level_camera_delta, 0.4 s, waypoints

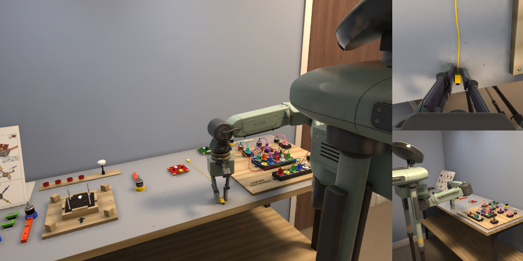R 65 521 828, 0 100 0, 99 0 15, 19. Base. Camera 539, -1 31 95, 100 5 0

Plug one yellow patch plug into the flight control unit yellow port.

R501499500500500500491 B500500500
